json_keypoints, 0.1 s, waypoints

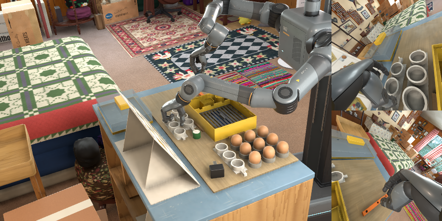R 528 -130 940, -1 0 -100, 66 -75 -1, 15, tips 17 31 124, 25 63 125, 6 62 125, -13 41 66. L 715 98 827, 0 0 -100, -84 54 0, 39, tips 17 -8 124, 27 -84 125, 6 -43 74, -13 -40 66. Base. Camera 950 1445 1704, -13 -85 -51, -98 20 -9
{"right": {"points": [528.5, -130.8, 1060.0, 516.1, -117.4, 940.1, 539.2, -143.4, 939.8], "thumb": [16.7, 31.3, 123.7], "index": [24.9, 62.5, 124.6], "middle": [5.6, 62.4, 125.0], "ring": [-13.2, 40.7, 66.1]}, "left": {"points": [715.4, 98.0, 947.0, 690.5, 114.0, 827.0, 740.4, 81.7, 827.0], "thumb": [16.6, -8.0, 123.6], "index": [27.0, -84.5, 125.0], "middle": [5.6, -43.4, 74.4], "ring": [-13.1, -40.1, 66.3]}, "base": [0.0, 0.0, 0.000]}

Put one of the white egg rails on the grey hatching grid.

{"right": {"points": [528.4, -130.8, 1059.9, 515.8, -117.0, 940.1, 539.5, -143.8, 939.8], "thumb": [16.6, 31.4, 123.7], "index": [24.6, 62.9, 124.5], "ring": [-13.3, 40.7, 66.2]}, "left": {"points": [715.2, 98.9, 932.8, 693.2, 113.0, 812.8, 737.1, 84.4, 812.8], "thumb": [16.4, -12.8, 123.6], "index": [26.0, -79.9, 125.0], "middle": [5.6, -43.4, 74.6], "ring": [-13.3, -40.2, 65.7]}}
